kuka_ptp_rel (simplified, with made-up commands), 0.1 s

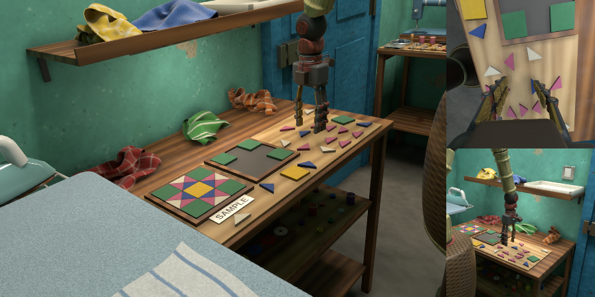R joints -5 24 37 96 2 23 -88, 541 49 828, 0 1 -100, 100 2 0, 63. Torso joints 261. Camera -150 893 1273, 72 -54 -43, -63 -77 -9

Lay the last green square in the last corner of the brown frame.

PTP_REL {A1 2.82, A2 0.13, A3 -0.01, A4 -0.23, A5 -0.28, A6 0.01, A7 -1.48}
